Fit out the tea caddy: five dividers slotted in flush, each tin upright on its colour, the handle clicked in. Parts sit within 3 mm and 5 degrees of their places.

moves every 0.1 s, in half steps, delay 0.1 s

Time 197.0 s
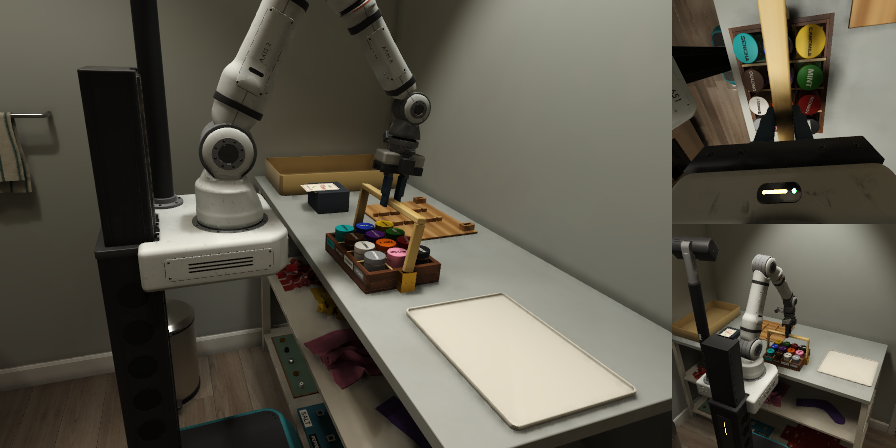C521 R537584507489599494592512537024e483455494

R486502495506500487500
R494500498
hold
hold
R494508498502500497500
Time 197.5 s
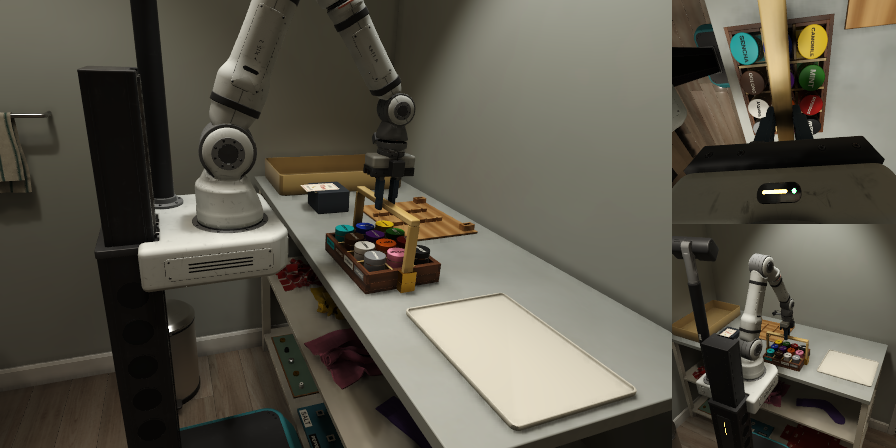C521 R535585506496600497593504537023e480454493

R491514496506500492500
R491518496504500493500
R496518499
R500520500
R500520500
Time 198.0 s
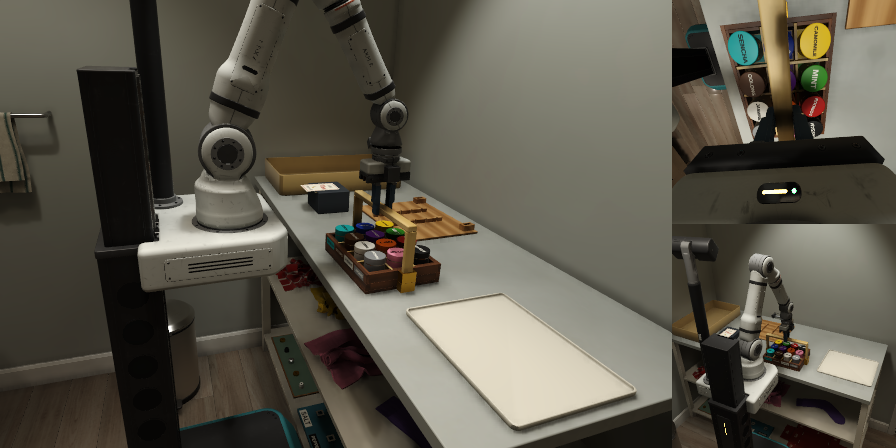C521 R533588505501600500593499537023e480454492

R497516501
R498520503
hold
hold
hold
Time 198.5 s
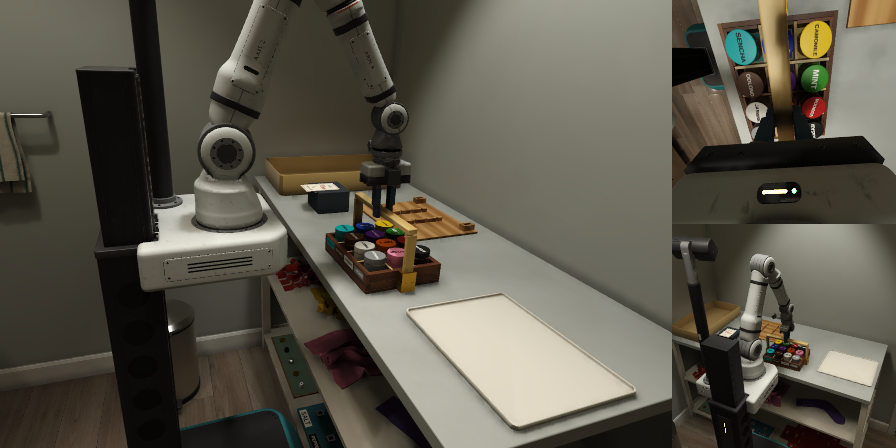C521 R534589505501600500593499537023e482454493

R498512503
R498504503
R498500503
R498496503
hold
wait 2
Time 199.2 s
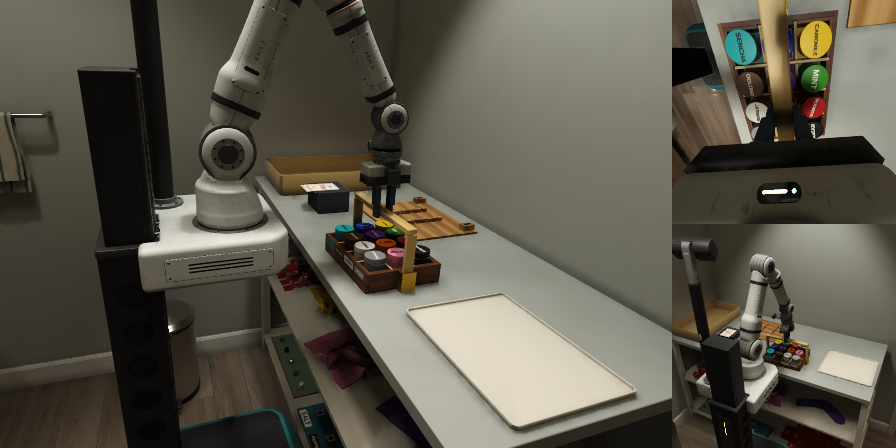C521 R534589505501600500593499537023e481454492

hold
R498498503500500500527
R498500503
hold
hold
hold
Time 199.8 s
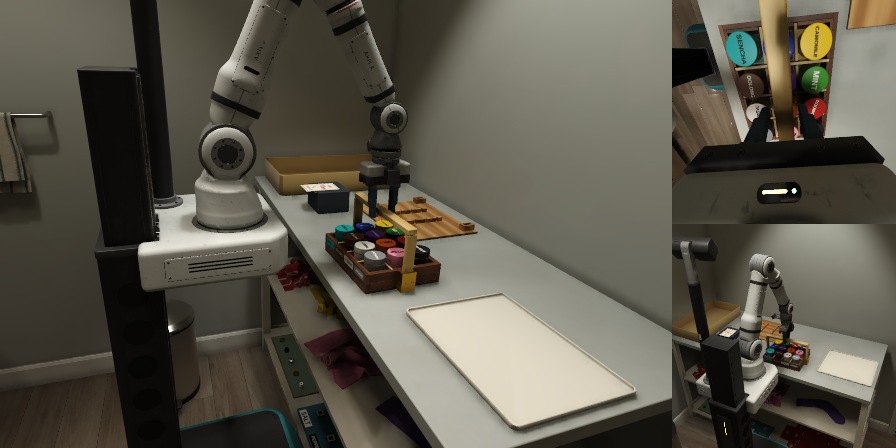C521 R533589505501600500593499537046e481454493

hold
hold
hold
R498476499
R497452498
R488422497
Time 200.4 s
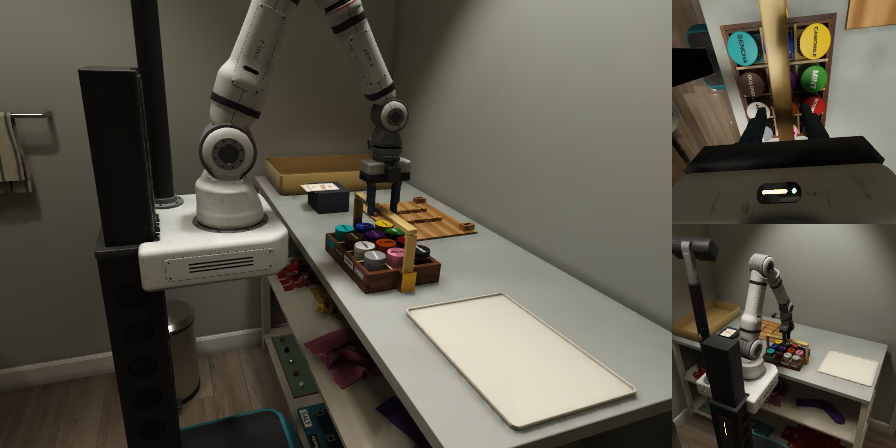C521 R533586505501600500593500537050e480453492

R477408494
R462412491
R450434488
R453464488
R467486492
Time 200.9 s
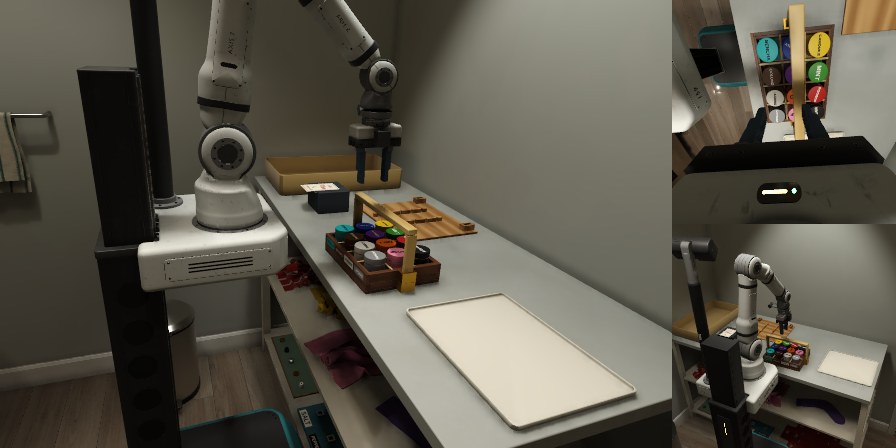C521 R525566503501600500593499537050e457448487

R483498496
hold
hold
R500500500
hold
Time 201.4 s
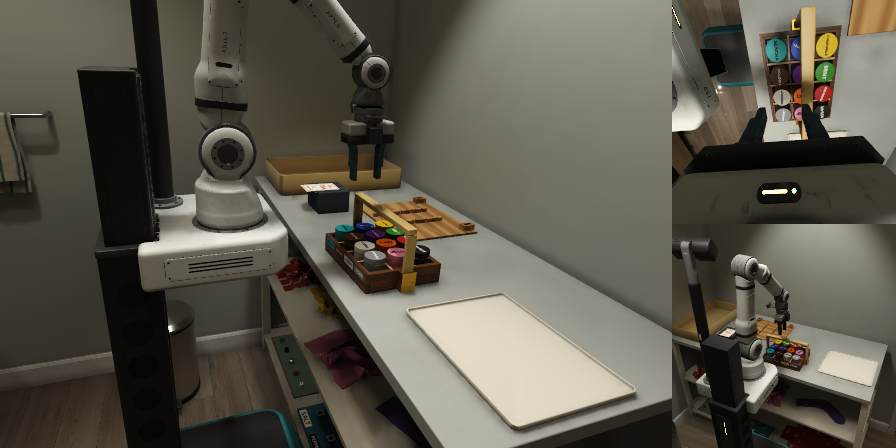C521 R521566502501600500593499537050e451447485

hold
hold
hold
hold
hold
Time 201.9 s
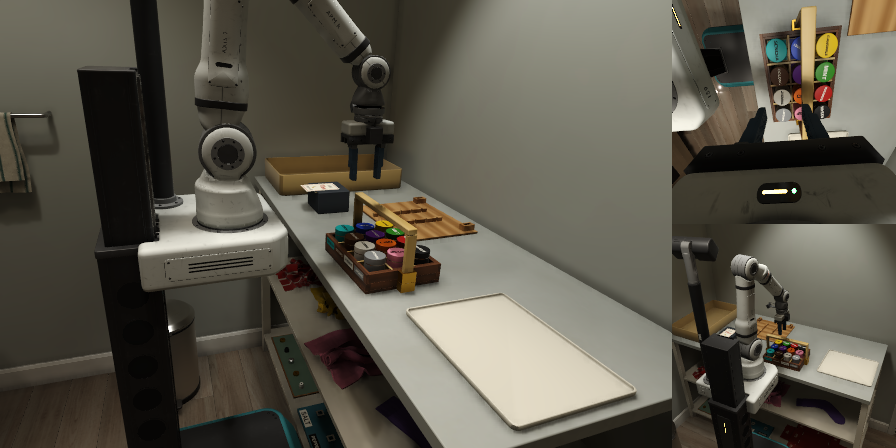C521 R521566502501600500593499537050e451447485

done
